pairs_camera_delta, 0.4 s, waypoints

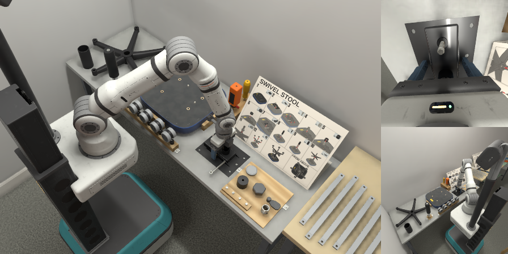R 136 103 1531, -1 62 78, 71 -55 44, 88. Base. Camera 1965, 0 -62 -79

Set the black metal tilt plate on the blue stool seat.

position x=+0 y=+0 z=+0 grip=-38 | base forward=+0 left=+0 turn_left=+0.0
